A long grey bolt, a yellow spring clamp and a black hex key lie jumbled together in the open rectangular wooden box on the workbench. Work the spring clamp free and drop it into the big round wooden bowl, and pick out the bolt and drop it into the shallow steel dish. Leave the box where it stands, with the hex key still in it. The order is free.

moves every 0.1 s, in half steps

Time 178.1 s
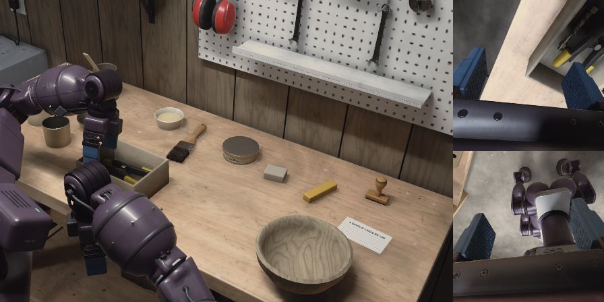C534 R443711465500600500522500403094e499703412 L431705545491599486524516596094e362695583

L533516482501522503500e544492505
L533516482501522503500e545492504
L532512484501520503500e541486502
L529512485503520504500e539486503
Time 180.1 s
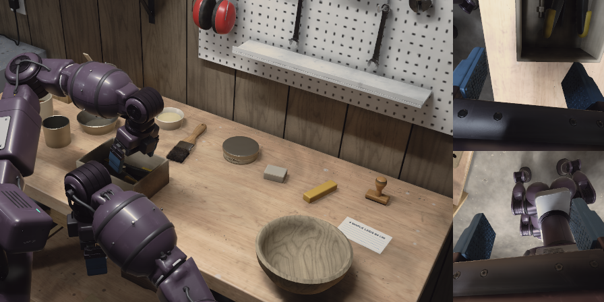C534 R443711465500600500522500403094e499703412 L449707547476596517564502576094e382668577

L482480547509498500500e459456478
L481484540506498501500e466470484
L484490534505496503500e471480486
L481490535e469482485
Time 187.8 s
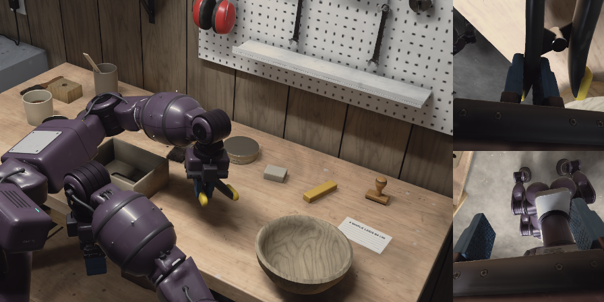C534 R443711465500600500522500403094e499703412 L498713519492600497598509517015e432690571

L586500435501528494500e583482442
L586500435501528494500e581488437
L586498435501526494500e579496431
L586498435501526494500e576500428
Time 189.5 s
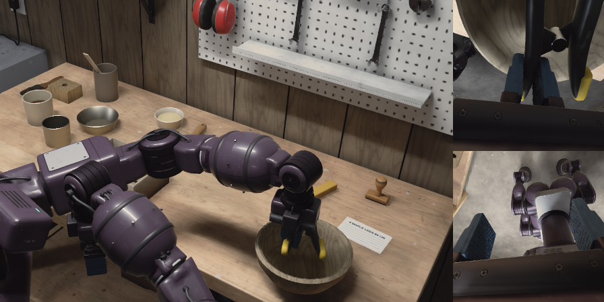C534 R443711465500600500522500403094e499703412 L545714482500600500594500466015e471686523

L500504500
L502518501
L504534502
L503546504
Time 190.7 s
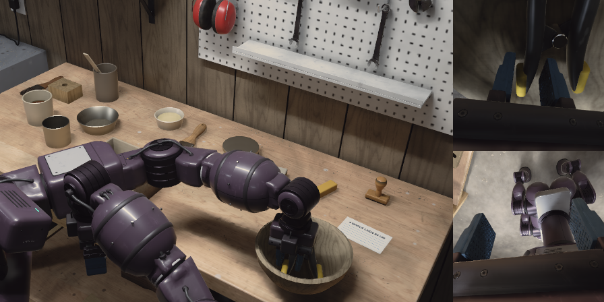C534 R443711465500600500522500403094e499703412 L546731482500600500594500466032e471695526

hold
hold
L500498500
hold
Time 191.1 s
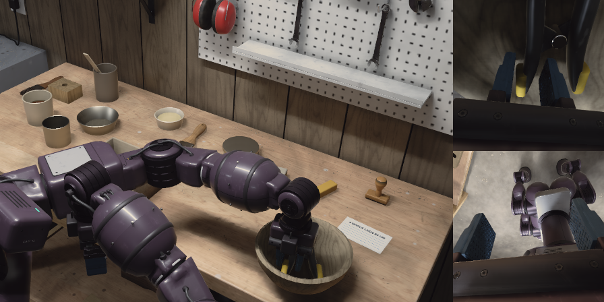C534 R443711465500600500522500403094e499703412 L546731482500600500594500466032e471695526

hold
hold
L500482500
L497460501
L490434506
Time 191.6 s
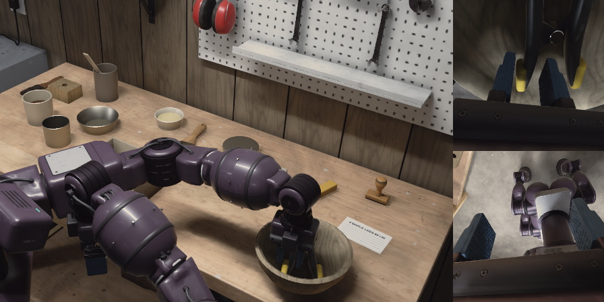C534 R443711465500600500522500403094e499703412 L546727482500600499594500466032e471693526

L476426517500496500491
L452442537499484502500
L428472554500472504500e457488581
L415494566499468506500e444498595
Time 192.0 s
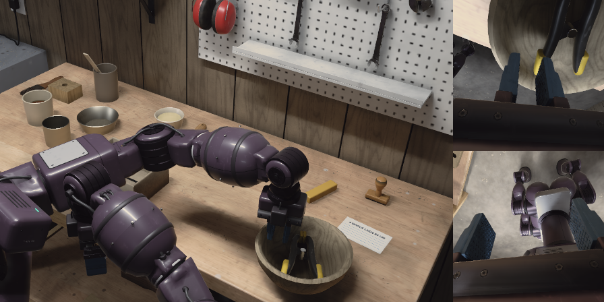C534 R443711465500600500522500403094e499703412 L536715489499600499597501477023e466688535

L413500567499468506500e438502594
L411500566497470505500e434504588
L410502568497470505500e427502583
L412504569499470506500
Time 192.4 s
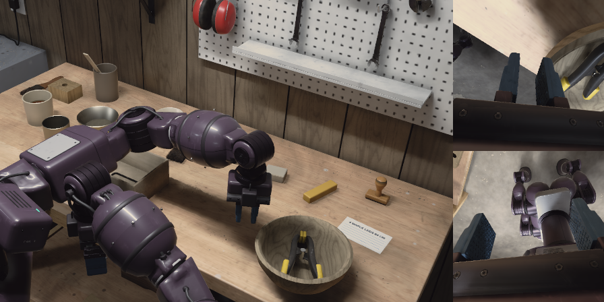C534 R443711465500600500522500403094e499703412 L518715504497600498600503499023e452689554

L411502566499470506500
L411504566499468506500
L413504567499468506500
L411500566497470505500
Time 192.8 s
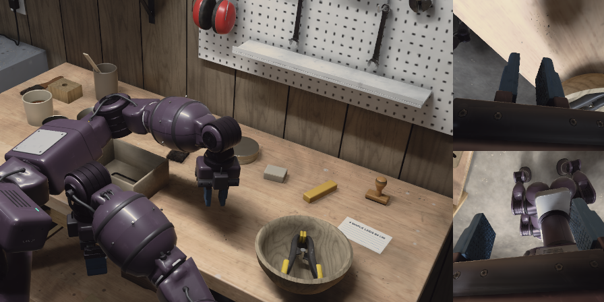C534 R443711466500600500522500403094e499703412 L502715516494600497598506518023e435688569

L411500566497470505500
L412502569499468506500e393480544
L413504567499468506500
L412502564497470505500
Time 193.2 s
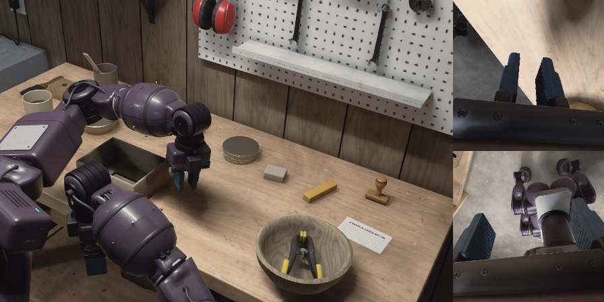C534 R443711465500600500522500403094e499703412 L482715532492599494590510542023e413685579

L411502566497470505500
L413502567497470505500
L414500565499470506500
L414500565499470506500
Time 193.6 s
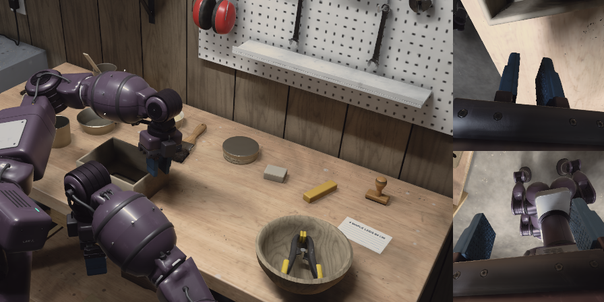C534 R443711465500600500522500403094e499703412 L463715546490599491579513560023e388681582

L414500565500470504500
L414500565498470504500e390478481
L415502563497470505500
L418512561497470505500
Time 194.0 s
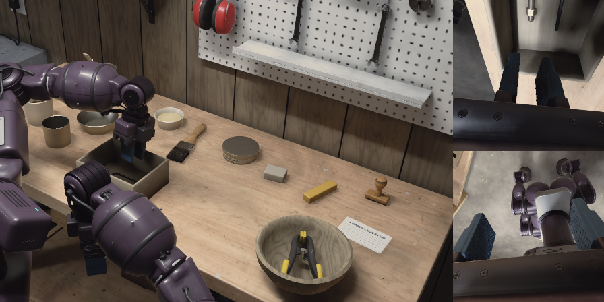C534 R443711465500600500522500403094e499703412 L445715560490599488563516576023e364676578

L423528554499470506500
L443554531501480503500
L467574509
L486568498
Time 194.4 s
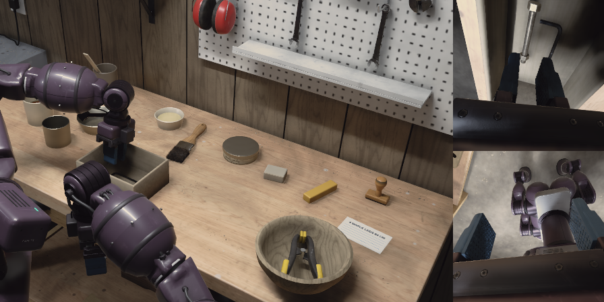C534 R443711465500600500522500403094e499703412 L433725567489598486551517584023e351672573

L494548495e498506499
L495524496
L498506499500500500500
hold
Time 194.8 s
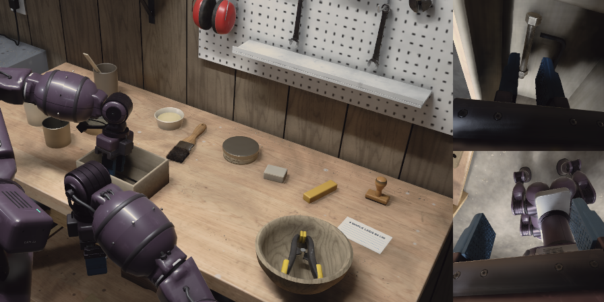C534 R443711466500600500522500403094e499703412 L432732566489598486551517584023e351673573

L500498500
L501504498
L501514498
L497526496
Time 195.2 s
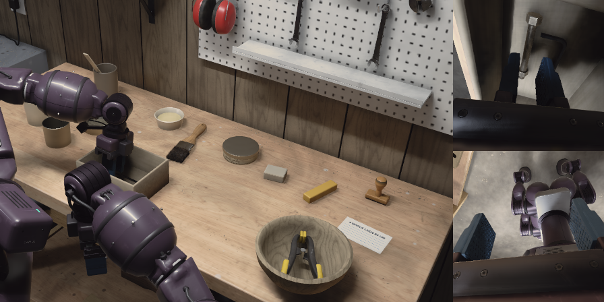C534 R443711465500600500522500403094e499703412 L432732566489598486551517584023e351673573

L498532495
L498530495
L497526496
L497520496
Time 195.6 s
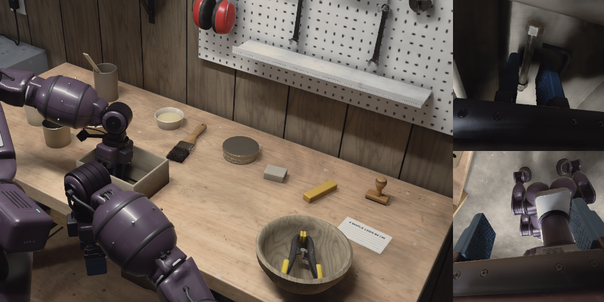C534 R443711465500600500522500403094e499703412 L431739565489598486551518584023e352673573

L499512497
hold
hold
L500500500500500500477
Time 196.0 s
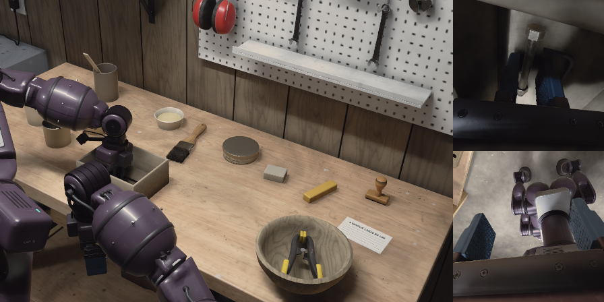C534 R443711465500600500522500403094e499703412 L431741565489598486551517584023e352673573

hold
hold
hold
hold
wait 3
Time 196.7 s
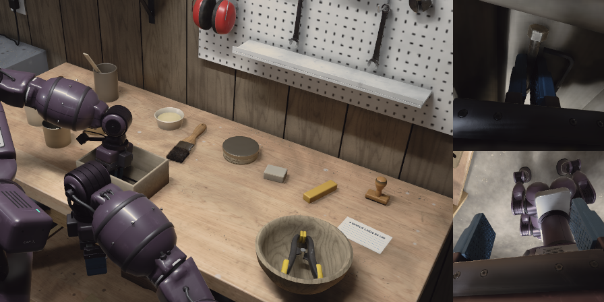C534 R443711465500600500522500403094e499703412 L431741565489598486551517584009e352673573

L501484503
L502468505
L505446509
L508430511e496504500
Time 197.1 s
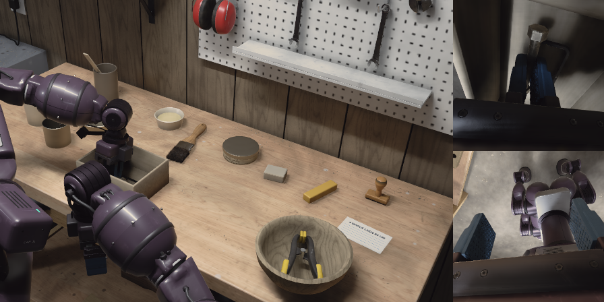C534 R443711465500600500522500403094e499703412 L432736566489598486551517584009e351672573

L507412517e496508503
L505406527
L490428553501500498500
L477460580504500497500
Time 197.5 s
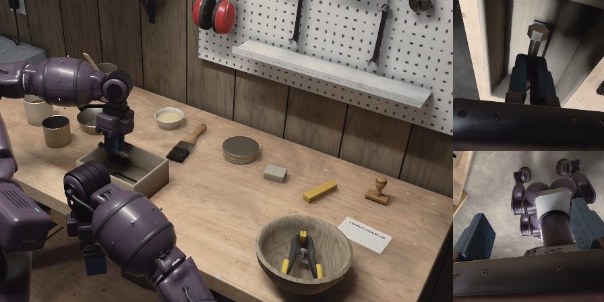C534 R443711465500600500523500403094e499703412 L433718570490599486551517584009e350673573

L467486597506500496500
L464496600506500496500e480502491
L462500604506500496500e483504494
L462502604506500496500e491500496
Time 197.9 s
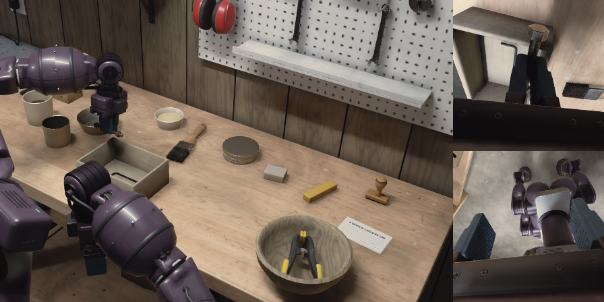C534 R443711465500600500522500403094e499703412 L425715593492599490552513585009e346673571

L462502604506500496500e495500497
L462502604506500496500e501504503
L462502604507500494500e506506505
L462504604507500494500
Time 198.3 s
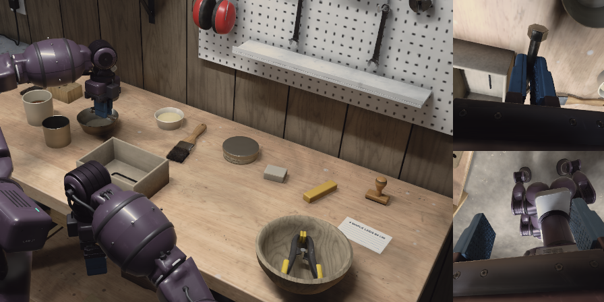C534 R443711466500600500523500403094e499703412 L417715615495600493552508585009e346673571

L463510602506500496500
L465520601506500496500
L466538590508500497500
L473552576508500497500
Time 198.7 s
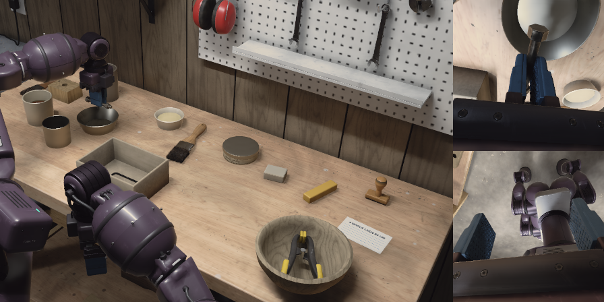C534 R443711465500600500522500403094e499703412 L409719635498600497552504585009e351675573

L484550552506500496500
L492538531
L496520514503500499500
hold
